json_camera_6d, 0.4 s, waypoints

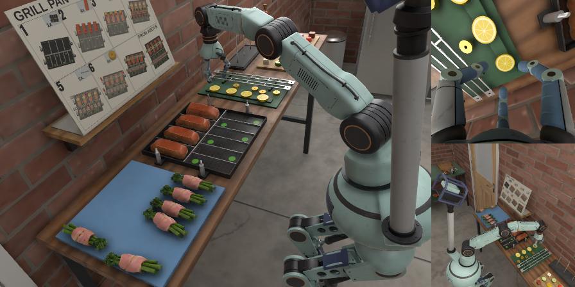R -5 -286 1351, 10 78 62, -99 9 4, 60, tips 0 -38 146, 33 19 147, -33 19 146. Base. Camera 692, -10 -78 -62
{"arm": {"position": [-0.005, -0.286, 1.351], "rotation": [0.023, 0.617, -0.787, -0.995, 0.093, 0.043], "gripper": 0.060, "thumb": [0.000, -0.038, 0.146], "index": [0.033, 0.019, 0.147], "middle": [-0.033, 0.019, 0.146]}, "base": [0.000, 0.000, 0.000]}

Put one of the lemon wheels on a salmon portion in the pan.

{"arm": {"position": [-0.004, -0.246, 1.381], "rotation": [0.025, 0.619, -0.785, -0.995, 0.093, 0.042], "gripper": 0.061, "thumb": [0.000, -0.038, 0.146], "index": [0.033, 0.019, 0.146], "middle": [-0.034, 0.020, 0.147]}, "base": [0.000, 0.000, 0.000]}
